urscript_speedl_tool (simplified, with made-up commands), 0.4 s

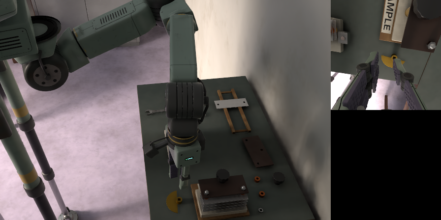R 32 673 481, 0 100 1, 29 1 -96, 26. Base. Camera 1528, -1 69 73, 100 1 0

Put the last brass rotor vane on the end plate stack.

speedl(in_tool([-0.014, 0.035, 0.030, 0.00, 0.00, 0.00]), a=5)
rq_move(201)
set_base([0.000, 0.000, 0.000])
